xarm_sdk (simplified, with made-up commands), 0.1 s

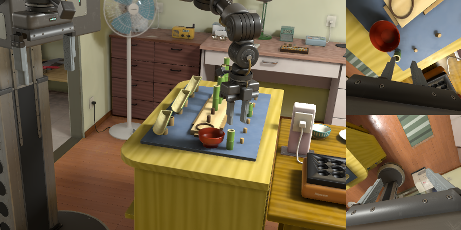R 454 -358 367, 0 0 -100, 0 -100 0, 110. L 623 230 107, 0 0 -100, 54 84 0, 38. Base. Camera 1111 -947 629, -48 79 -38, 85 53 3
right.set_servo_cartesian([453.5, -357.5, 367.3, 180.0, 0.0, 0.0])
right.set_gripper_position(850)
left.set_servo_cartesian([622.7, 229.5, 107.5, 180.0, -0.3, 147.6])
left.set_gripper_position(296)
base.move(0.0, 0.0, 0.0)

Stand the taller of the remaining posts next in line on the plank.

left.set_servo_cartesian([620.9, 224.2, 105.7, 180.0, -0.3, 156.6])
base.move(-0.1, 0.0, 0.0)
